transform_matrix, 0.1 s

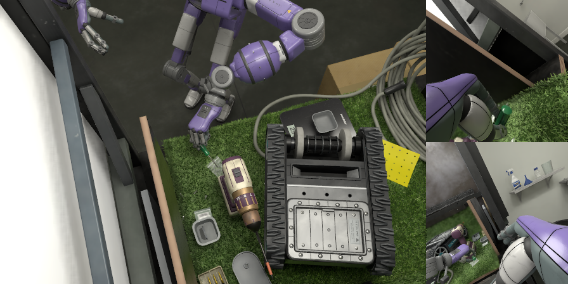R 429 -48 246, -11 88 -46, 97 19 13, 96, tips 15 -12 123, 21 106 124, 4 106 125, -13 107 122. L 577 327 69, 46 25 -85, -88 25 -40, 6, tips 14 -31 124, 16 -59 125, 6 -44 66, -10 -42 58. Camera 979 644 1242, -33 -22 -92, -46 89 -5
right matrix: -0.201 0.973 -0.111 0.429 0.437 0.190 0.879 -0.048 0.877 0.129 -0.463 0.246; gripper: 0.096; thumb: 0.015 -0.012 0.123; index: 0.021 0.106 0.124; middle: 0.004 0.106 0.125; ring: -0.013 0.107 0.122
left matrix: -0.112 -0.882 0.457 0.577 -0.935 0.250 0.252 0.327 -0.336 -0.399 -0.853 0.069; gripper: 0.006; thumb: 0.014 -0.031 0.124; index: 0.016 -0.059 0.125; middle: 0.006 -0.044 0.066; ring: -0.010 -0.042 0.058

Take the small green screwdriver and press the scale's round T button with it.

right matrix: -0.201 0.973 -0.111 0.429 0.437 0.190 0.879 -0.048 0.877 0.128 -0.463 0.246
left matrix: 0.006 -0.880 0.475 0.544 -0.976 0.099 0.195 0.350 -0.219 -0.464 -0.858 0.087; gripper: 0.000; thumb: 0.015 -0.041 0.122; index: 0.017 -0.052 0.123; middle: 0.006 -0.044 0.065
